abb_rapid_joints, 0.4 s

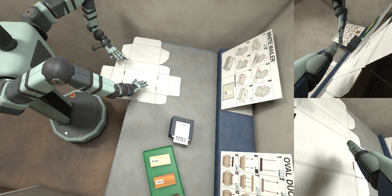R joints 128 -8 2 95 -23 -2 -30, 550 -59 880, -2 -2 -100, 71 71 -3, 24, tips 47 87 63, 22 118 84, 4 129 86, -15 122 82. L joints 101 44 -7 112 -75 2 -104, 427 202 823, 42 -45 -79, -53 58 -62, 25, tips 46 -87 62, 23 -120 81, 4 -129 86, -15 -122 81. Torso joints 698. Base. Camera 574 -453 1744, 6 38 -92, 100 -2 5
T_ROB_R: MoveAbsJ [128.3,-7.9,2.4,95.5,-23.0,-2.0,-29.7], vmax, fine, tool0;
T_ROB_R: g_MoveTo 23.7;
T_ROB_R: Set_thumb [46.9,87.2,62.6];
T_ROB_R: Set_index [22.2,118.3,84.3];
T_ROB_R: Set_middle [3.6,128.7,85.5];
T_ROB_R: Set_ring [-15.2,121.6,81.7];
T_ROB_L: MoveAbsJ [100.9,43.7,-7.2,112.0,-74.8,2.4,-104.5], vmax, fine, tool0;
T_ROB_L: g_MoveTo 24.8;
T_ROB_L: Set_thumb [46.4,-87.2,61.9];
T_ROB_L: Set_index [22.5,-120.4,81.5];
T_ROB_L: Set_middle [3.6,-128.8,85.8];
T_ROB_L: Set_ring [-14.7,-122.2,81.4];
Set_torso [698.0];
Set_base [0.0,0.0,0.0];

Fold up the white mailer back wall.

T_ROB_R: MoveAbsJ [127.7,-8.1,2.6,94.4,-22.7,-2.6,-29.3], vmax, fine, tool0;
T_ROB_R: Set_thumb [46.1,87.5,62.2];
T_ROB_R: Set_index [22.6,120.7,81.1];
T_ROB_R: Set_middle [3.7,128.7,85.5];
T_ROB_R: Set_ring [-14.9,121.4,82.3];
T_ROB_L: MoveAbsJ [100.6,43.7,-6.9,111.0,-74.7,2.2,-103.6], vmax, fine, tool0;
T_ROB_L: g_MoveTo 24.7;
T_ROB_L: Set_thumb [46.5,-87.2,61.9];
T_ROB_L: Set_index [22.6,-120.5,81.1];
T_ROB_L: Set_middle [3.6,-128.7,85.8];
T_ROB_L: Set_ring [-15.5,-121.4,81.6];
Set_base [-14.9,-20.6,0.8];
